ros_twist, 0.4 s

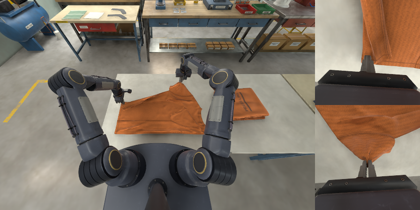R 686 -194 925, 12 0 -99, 1 100 0, 5. L 540 291 817, 0 0 -100, -100 0 0, 0. Base. Head 0 58. Camera 43 0 1578, 53 0 -85, 0 -100 0

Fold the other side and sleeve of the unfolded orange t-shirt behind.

right_twist: {linear: {x: -0.085, y: 0.002, z: 0.064}, angular: {x: 0.00, y: 0.12, z: 0.00}}
right_gripper: {position: 0.000}
left_twist: {linear: {x: 0.000, y: 0.000, z: 0.000}, angular: {x: 0.00, y: 0.00, z: 0.00}}
left_gripper: {position: 0.000}
cmd_vel: {linear: {x: 0.000, y: 0.000}, angular: {z: 0.000}}
head: {pan: 0.00, tilt: 0.00}
